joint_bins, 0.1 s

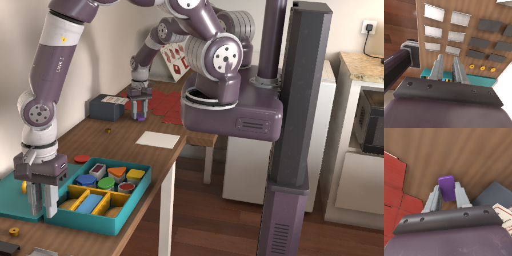R joints 41 86 15 34 0 45 9, 458 -532 19, 0 0 -100, 76 65 0, 34. L joints 38 36 35 89 -1 21 -128, 360 423 148, -1 0 -100, 100 -1 -1, 24. Torso joints 820. Base. Camera -76 1163 669, 16 -92 -37, -98 -20 6

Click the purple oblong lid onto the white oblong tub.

128 110 135 140 128 127 128 66 128 128 128 128 128 128 128 65 128 128 128 128
